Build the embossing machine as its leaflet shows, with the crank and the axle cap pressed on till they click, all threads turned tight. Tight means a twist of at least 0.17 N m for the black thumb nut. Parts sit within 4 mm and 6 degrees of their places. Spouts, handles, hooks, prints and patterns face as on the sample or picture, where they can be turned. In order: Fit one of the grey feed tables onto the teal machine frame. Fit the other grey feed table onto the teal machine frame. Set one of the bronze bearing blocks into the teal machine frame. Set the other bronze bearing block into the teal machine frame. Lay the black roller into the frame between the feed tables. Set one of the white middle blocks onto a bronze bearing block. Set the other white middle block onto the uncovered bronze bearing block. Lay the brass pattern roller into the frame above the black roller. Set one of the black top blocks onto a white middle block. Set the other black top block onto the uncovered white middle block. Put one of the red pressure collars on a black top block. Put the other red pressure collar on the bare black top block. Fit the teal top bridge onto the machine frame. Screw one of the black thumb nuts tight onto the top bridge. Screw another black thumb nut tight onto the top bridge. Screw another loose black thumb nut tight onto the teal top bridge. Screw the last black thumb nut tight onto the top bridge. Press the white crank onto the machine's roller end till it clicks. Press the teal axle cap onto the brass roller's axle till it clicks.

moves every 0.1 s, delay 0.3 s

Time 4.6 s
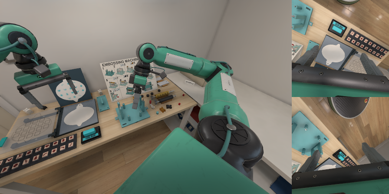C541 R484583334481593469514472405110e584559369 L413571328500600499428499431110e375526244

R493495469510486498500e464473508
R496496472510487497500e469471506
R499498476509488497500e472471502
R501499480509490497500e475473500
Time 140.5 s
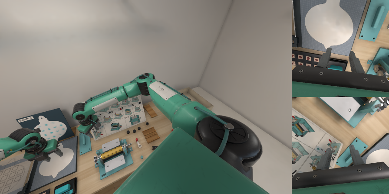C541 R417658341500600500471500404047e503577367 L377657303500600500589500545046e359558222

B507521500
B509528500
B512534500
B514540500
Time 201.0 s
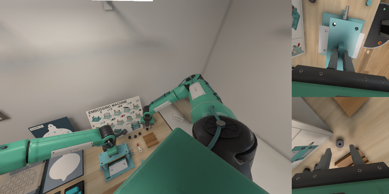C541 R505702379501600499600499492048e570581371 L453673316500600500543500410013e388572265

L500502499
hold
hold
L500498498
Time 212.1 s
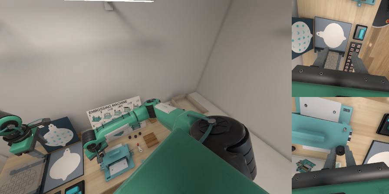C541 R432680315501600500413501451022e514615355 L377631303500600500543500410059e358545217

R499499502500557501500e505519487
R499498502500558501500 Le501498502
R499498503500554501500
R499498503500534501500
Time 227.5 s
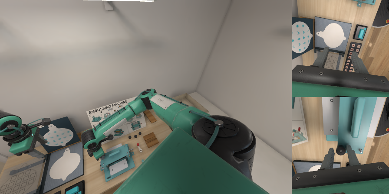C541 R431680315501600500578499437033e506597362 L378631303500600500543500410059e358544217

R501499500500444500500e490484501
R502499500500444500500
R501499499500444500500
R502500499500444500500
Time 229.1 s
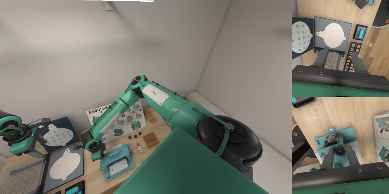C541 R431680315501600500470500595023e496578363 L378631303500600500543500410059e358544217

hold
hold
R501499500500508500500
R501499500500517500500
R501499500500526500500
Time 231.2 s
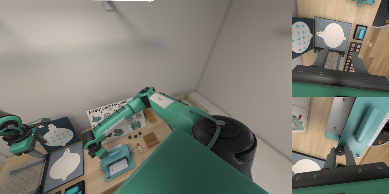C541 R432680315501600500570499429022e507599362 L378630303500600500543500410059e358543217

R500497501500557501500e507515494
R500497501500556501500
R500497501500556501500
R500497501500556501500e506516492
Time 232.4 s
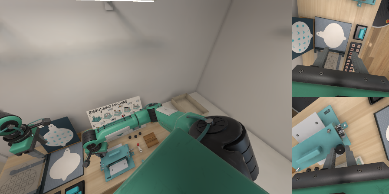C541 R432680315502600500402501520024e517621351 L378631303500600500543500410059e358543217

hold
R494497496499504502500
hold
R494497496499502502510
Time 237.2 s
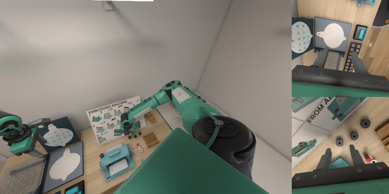C541 R468701360502600500600498491048e543592371 L377631303500600500543500410059e358544217

hold
hold
hold
hold
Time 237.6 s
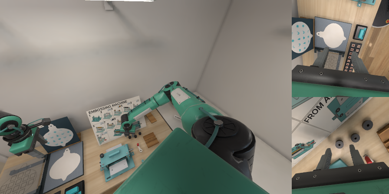C541 R468702360502600500600498492048e542593371 L377631303500600500543500410059e358544217

R500499498
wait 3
R500505501500500500489
R500511503
R500515502
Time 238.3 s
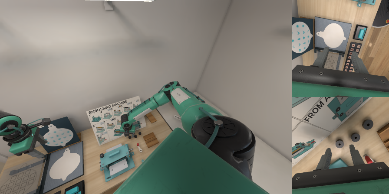C541 R468702360502600500600499492048e542593371 L377631303500600500543500410059e358544217

R500514502500501501500
R500511500
R500507499
R500503499
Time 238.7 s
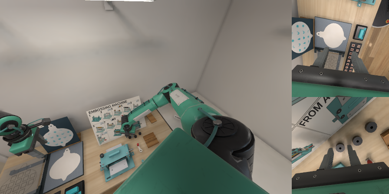C541 R468708361501600500600499492037e541596370 L377631303500600500543500410059e358544217

hold
hold
R501499499500500500463
hold
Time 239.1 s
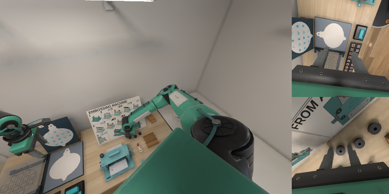C541 R468710361501600500600499491037e540597370 L377631303500600500543500410059e358544217

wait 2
R501498499
R501493499500498500500
R500486499501495500500
R500475498501491500500
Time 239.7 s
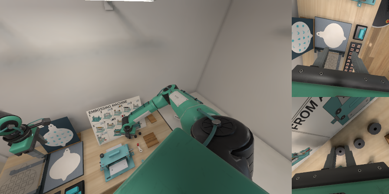C541 R468710361501600500600499491022e540597370 L377631303500600500543500410059e358544217

R499467496500487500500
R498462494500483500500e502477508
R496462490500481500500
R495466487500481500500
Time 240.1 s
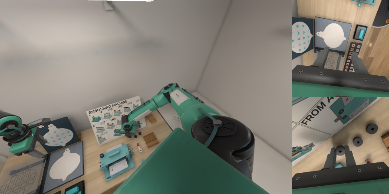C541 R468703360501600501600499501022e543592372 L377631303500600500543500410059e358544217

R494471485500482500500
R492475483500481500500
R491477481500481500500
R490480479500481500500
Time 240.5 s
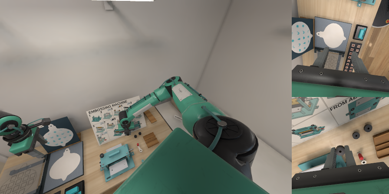C541 R465687356500600501595500531022e543584374 L377631303500600500543500410059e358544217

R490483478500481500500
R489485477500481500500
R488486476500481500500
R488487475500481499500
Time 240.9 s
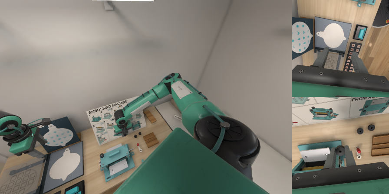C541 R461679348500600501583500556022e539580375 L377631303500600500543500410059e358544217

R488488475500481500500e477493499
R488487476500481500500
R489487477500481500500
R489487476499481500500
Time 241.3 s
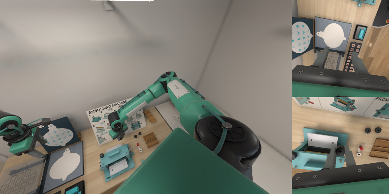C541 R456674339500600500567499575022e530577375 L377631303500600500543500410059e358544217

R489488475499481500500
R489488476500481500500
R488487476500481500500
R489487476500481500500
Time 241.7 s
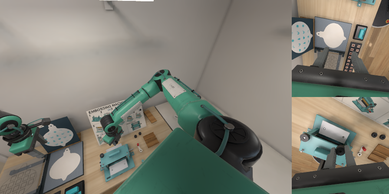C541 R450668328500600499540500592022e522575374 L377630303500600500543500410059e358543217

R489487476500481500500
R489489477500482500500
R489490477500482500500
R490494478500481500500
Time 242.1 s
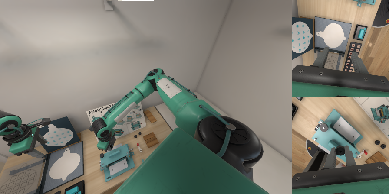C541 R445663318500600500513500599022e513573371 L378630303500600500543500410059e358543217

R491498480500481500500
R492503482500481500500e480500491
R493508484500481500500e480501490
R494515487500482500500
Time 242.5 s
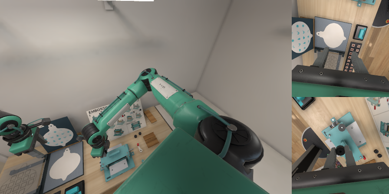C541 R440660309501600500485500599022e503571368 L378630303500600500543500410059e358543217

R496521491500484500500
R499522494500488500500
R500519497500491501500
R501513499500494501500
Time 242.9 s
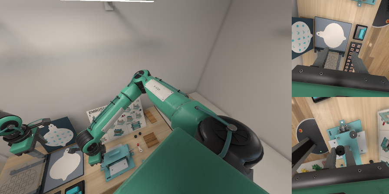C541 R437667304501600500460501592022e496574364 L378631303500600500543500410059e358544217

R501508500500497500500
R501503500500499500500
hold
hold
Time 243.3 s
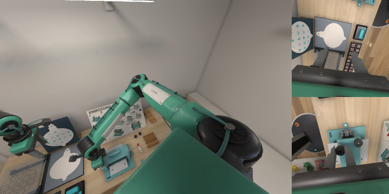C541 R437673303501600500451501587022e495577363 L378631303500600500543500410059e358544217

hold
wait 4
R501503500
R500507501500501500500
R500508500
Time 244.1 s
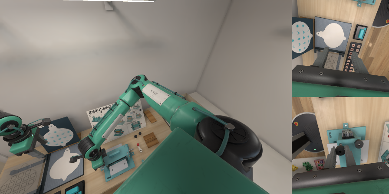C541 R437674303501600500451501587022e495578363 L378631303500600500543500410059e358544217

R500507500
R501507499
R502507499
R502508500
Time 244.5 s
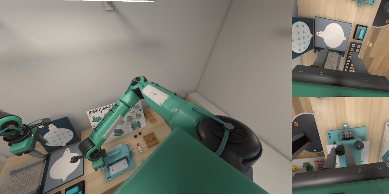C541 R437677303501600500452501588022e495580362 L378631303500600500543500410059e358544217

R501506500500504501500
R501503500500523500500
R501501500500544500500
R501501500500555500500
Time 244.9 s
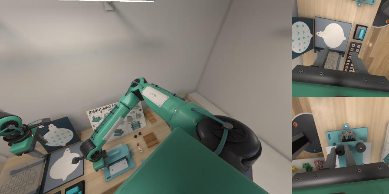C541 R437680303501600500457501590022e495582362 L378631303500600500543500410059e358544217

R500501500500556500500e509517500
R500500501500557500500
R500500501500558500500
R500500501500558500500
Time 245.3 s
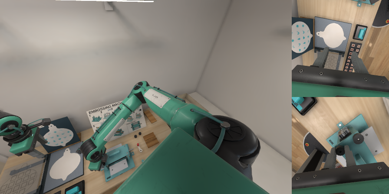C541 R437680303501600500521500598022e498588362 L377631303500600500543500410059e358544217

R500500501500557500500
R500500501500557500500e509518496
R500500501500557500500
R500500502500558500500
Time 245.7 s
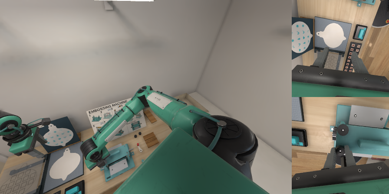C541 R437680303501600500586500550022e503596361 L377630303500600500543500410059e358543217

R500500502500558500500
R500499502500558500500e510519493
R500499502499557500500
R500499502499557500500
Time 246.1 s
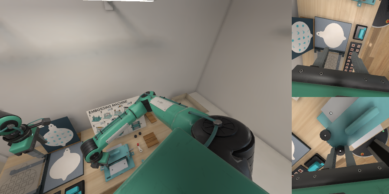C541 R437680303501600500596500471022e508604359 L377631303500600500543500410059e358544218

R500499502499557500500
R499499502499558500500e509520491
R499499502499558501500
R499499502499558501500
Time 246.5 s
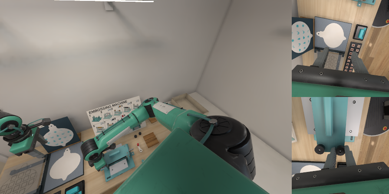C541 R437680303501600500544500410022e512613356 L377631303500600500543500410059e358544218

R499498502500557501500
R499498502500558501500e510520486
R499498503500557501500
R499498503500558501500
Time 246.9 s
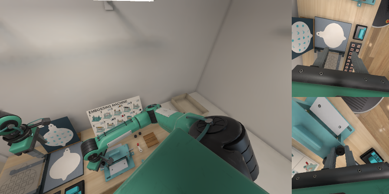C541 R437680303502600500464501407022e516622350 L377630303500600500543500410059e358543218

R499498503500558501500
R499498503500558502500e508520480
R498498503500558502500
R498498503500558501500
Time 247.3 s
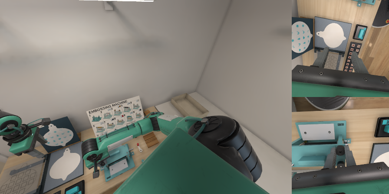C541 R437680303502600500407502463022e520631343 L377630303500600500543500410059e358544218

R498498504500554501500e505519476
R498498504500535501500
hold
hold
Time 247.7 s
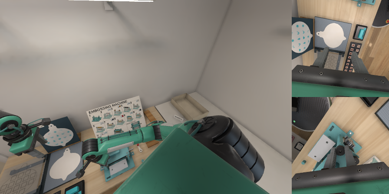C540 R437680303502600500412502547022e523640333 L377630304500600500543500410059e358544218

hold
R498498504500501501511
hold
hold
hold
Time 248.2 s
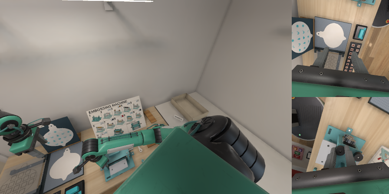C540 R437680303501600500414501551024e523641331 L377631304500600500543500410059e358544218

R501499500501488501500
R501499499501465500500
R501499499501449500500
R501499499500443500500e492476528
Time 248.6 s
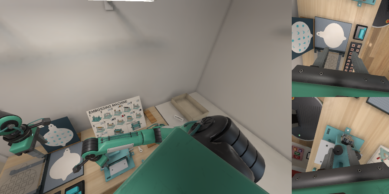C541 R437680303501600499414501550033e523640332 L377631303500600500543500410059e358544218

R502499500500443500500
R502499499500442500500
R502499499500442500500
R501499499500442500500e489475520
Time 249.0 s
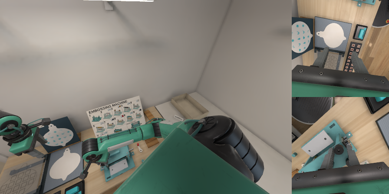C541 R437680303501600500402501481033e520632342 L377631303500600500543500410059e358544217

R501499499501443500500
R501499499501443500500
R501499499500443499500
R501499499500443499500
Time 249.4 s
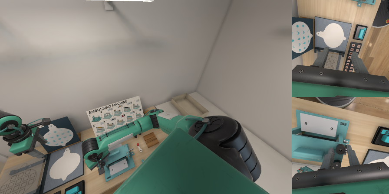C541 R437680303500600500458500409033e517622350 L377631303500600500543500410059e358544217

R501499499500443500500e488477512
R502499499500442500500
R502499500500443500500
R501499499500443500500
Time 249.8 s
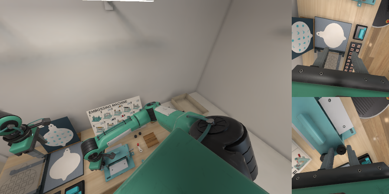C541 R437680303501600500539500408033e512613356 L377631303500600500543500410059e358544217

R501499499501443500500
R501500499501442500500e488478507
R502500499500442500500
R501499500500443500500
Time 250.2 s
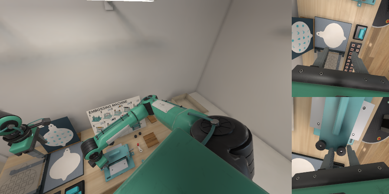C541 R437680303501600500590499457033e508604359 L377631303500600500543500410059e358544217

R501499499500443500500
R501499499500443500500
R502499499500455500500
R502499500500477500500
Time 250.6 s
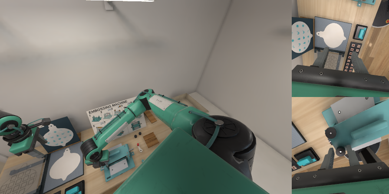C541 R437680303501600500588499548033e503596361 L378631303500600500543500410059e358544217

hold
hold
R501499500500501500467
hold
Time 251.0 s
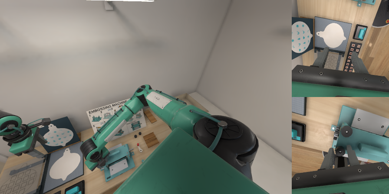C541 R437680303501600500561499579033e501592362 L378631303500600500543500410059e358544217

hold
hold
R501499500500512500500e500500500
R501499500500535500500
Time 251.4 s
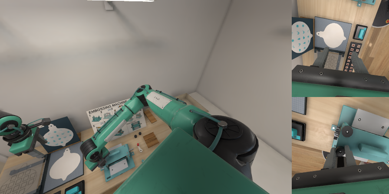C541 R437680303501600500561500579023e501592362 L378631303500600500543500410059e358544217

R501499500500551500500
R501499500500557500500
R500499500500557500500
R500499500500558500500
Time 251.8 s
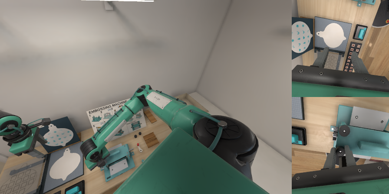C541 R437680303501600500583499555023e503596361 L378631303500600500543500410059e358544217

R500499500500558500500e509518494
R500498500500557500500
R499498501499557500500
R499498501499558501500
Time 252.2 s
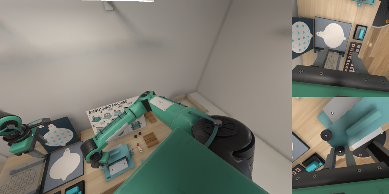C541 R437680303501600500597499476023e508604359 L377631303500600500543500410059e358543217

R499498501500558501500
R498498501500558501500e508519490
R498498502500558501500
R498498502500557501500
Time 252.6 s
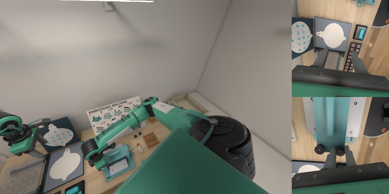C541 R437680303501600500547500412023e512614355 L377631303500600500543500410059e358544218

R498498502500557501500
R498497503500558501500e508520486
R498497503500557501500
R498497504500557501500
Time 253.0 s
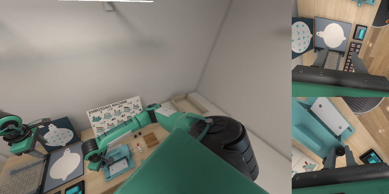C541 R437681303501600500456501410023e517623350 L377631303500600500543500410059e358544218

R498497504500558501500e507520481
R498497504500558501500e507519480
R498497504501558501500e506520477
R498497504501558501500e506521474
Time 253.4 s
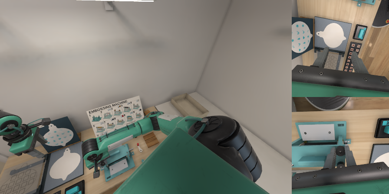C540 R438680303502600499407502462023e520632342 L377631303500600500543500410059e358544218

R498497504501545501500e503516479
R498497504501523501500
hold
hold
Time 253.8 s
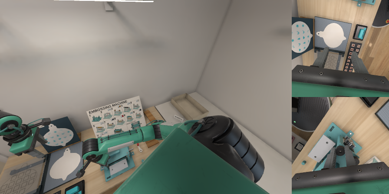C540 R437681303502600499409502542022e523640332 L377631304500600500543500410059e358544218

R498497504501500501511
hold
R500498501
hold
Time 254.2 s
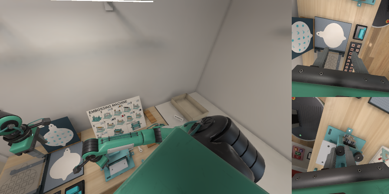C540 R437681303502600499415502552024e523641332 L377631304500600500543500410059e358544218

R501499499501496501500
R501499499501476501500
R501499499500455500500
R501499499500444499500e491477528
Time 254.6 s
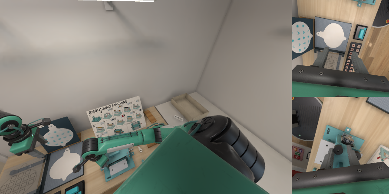C541 R437680303501600500414501551033e523641332 L377631303500600500543500410059e358544218

R501499499500443500500
R501499499500443500500
R502499499501443500500
R502499499501443500500e489475520
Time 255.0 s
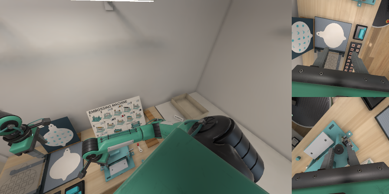C541 R437680303501600500400501490033e521632342 L377631303500600500543500410059e358544217

R501499499500443500500
R501499499500443499500
R501500499500443499500
R501499499500443500500
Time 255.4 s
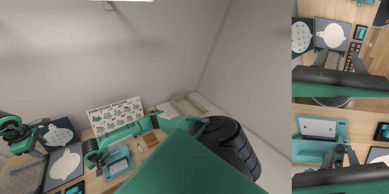C541 R437680303500600500440501420033e517623350 L377631303500600500543500410059e358544217

R502499500500443500500e489477513
R502499499500442500500
R501499499500442500500
R501499499500443500500
